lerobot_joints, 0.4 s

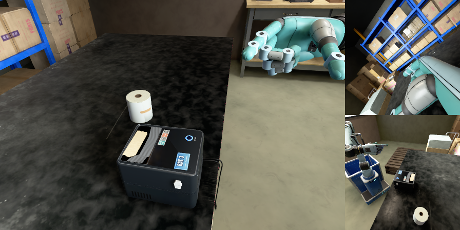R joints 18 -23 17 111 86 87 -24, 631 145 447, -29 94 -16, 95 31 7, 76, tips 18 -10 148, 18 116 150, 7 52 89, -12 48 79, -25 47 71. Camera 523 492 585, 60 -54 -59, -70 -72 -4
{"j1.pos": 18.4, "j2.pos": -22.8, "j3.pos": 17.1, "j4.pos": 111.1, "j5.pos": 85.7, "j6.pos": 87.4, "j7.pos": -24.2, "grip.pos": 67, "thumb_x.pos": 18.1, "thumb_y.pos": -9.9, "thumb_z.pos": 147.8, "index_x.pos": 17.9, "index_y.pos": 116.0, "index_z.pos": 149.7, "middle_x.pos": 7.1, "middle_y.pos": 52.0, "middle_z.pos": 88.9, "ring_x.pos": -12.0, "ring_y.pos": 47.9, "ring_z.pos": 78.9, "little_x.pos": -25.3, "little_y.pos": 46.8, "little_z.pos": 70.9}

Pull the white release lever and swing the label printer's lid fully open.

{"j1.pos": 21.7, "j2.pos": -16.7, "j3.pos": 18.8, "j4.pos": 106.8, "j5.pos": 82.1, "j6.pos": 86.9, "j7.pos": -29.9, "grip.pos": 47, "thumb_x.pos": 18.2, "thumb_y.pos": 7.5, "thumb_z.pos": 148.2, "index_x.pos": 18.0, "index_y.pos": 105.3, "index_z.pos": 149.4, "middle_x.pos": 7.1, "middle_y.pos": 52.1, "middle_z.pos": 88.9, "ring_x.pos": -12.0, "ring_y.pos": 48.0, "ring_z.pos": 79.5, "little_x.pos": -24.9, "little_y.pos": 46.8, "little_z.pos": 70.6}
